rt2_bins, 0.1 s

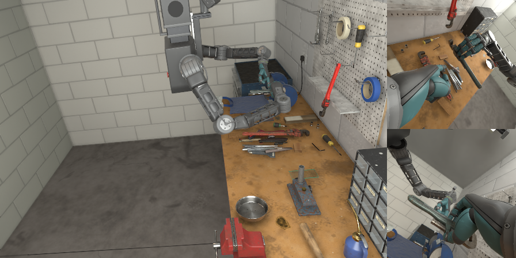R 514 -104 347, 8 86 -50, 6 50 86, 31, tips 14 19 125, 21 64 126, 4 65 125, -13 66 120. L 452 25 362, -79 -34 -51, -60 54 59, 0, tips 25 -84 87, 29 -142 99, 5 -40 64, -10 -37 59. Camera -38 -1742 1061, 3 88 -48, 99 -9 -11

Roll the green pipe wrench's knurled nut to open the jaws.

0 128 113 114 114 130 129 213 128 128 128 128 128 128 128 128 128 128 128 128 128 128 128 128 128 128 255 128 128 128 128 127 127 128 128 128 128 128 128
